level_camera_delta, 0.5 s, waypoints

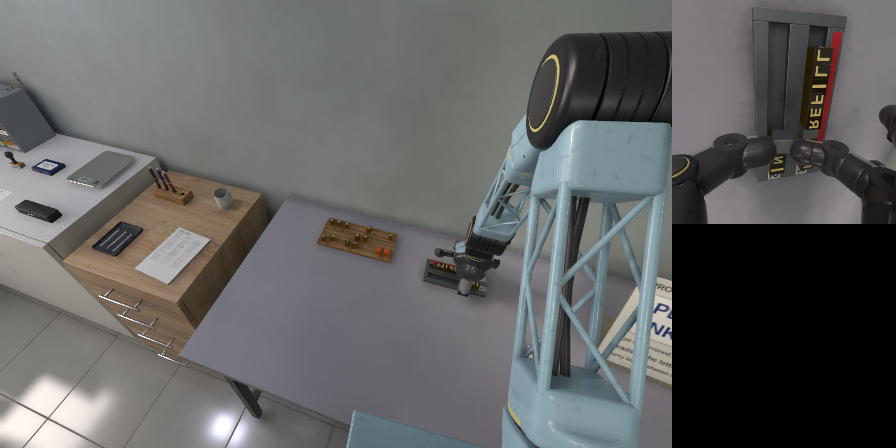R 393 840 576, 13 96 24, 30 -27 91, 11, tips 0 -19 158, 30 95 176, 0 15 160, -30 94 176. Camera 1644, 0 72 69, 100 0 0

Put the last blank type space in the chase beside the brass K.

R502511500501500499489t500505497i500500500m500492496r500501500
